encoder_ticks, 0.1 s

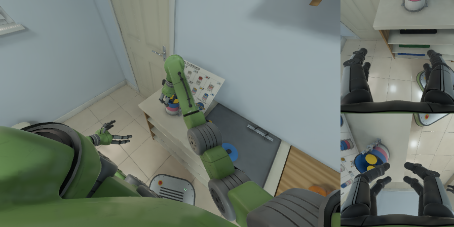R joints -33 23 61 34 61 -143 -62, 537 123 243, 7 14 -99, -89 45 0, 30, tips 18 -23 147, 18 23 146, -18 23 147, -18 -22 147. L joints 72 -61 80 81 90 -122 38, 329 375 133, 69 -24 -68, -44 -89 -13, 126, tips 18 74 147, 18 -74 147, -18 -74 147, -18 74 147. Torso joints 750. Base. Camera 102 16 765, 55 12 -83, 21 -98 0
1671,2308,2745,2438,2739,424,1342,30,18,-23,147,18,23,146,-18,23,147,-18,-22,147,2873,1355,2963,2966,3067,662,2481,126,18,74,147,18,-74,147,-18,-74,147,-18,74,147,750,0,0,2048

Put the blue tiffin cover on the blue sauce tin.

1682,2277,2768,2445,2725,427,1381,37,18,-28,147,18,28,146,-18,29,147,-18,-28,147,2874,1352,2963,2969,3067,662,2481,126,18,74,147,18,-74,147,-18,-74,147,-18,74,147,750,0,0,2048
